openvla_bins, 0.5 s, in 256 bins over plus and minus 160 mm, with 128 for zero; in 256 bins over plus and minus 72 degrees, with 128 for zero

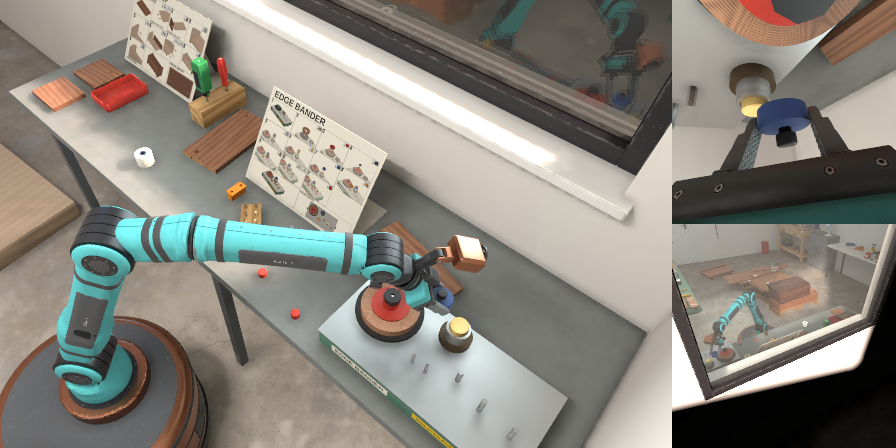R 236 168 1170, 64 45 62, -7 -77 63, 56. Base. Camera 1175, 2 -63 -77

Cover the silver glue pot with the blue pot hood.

152 151 122 128 129 130 107 128 128 128
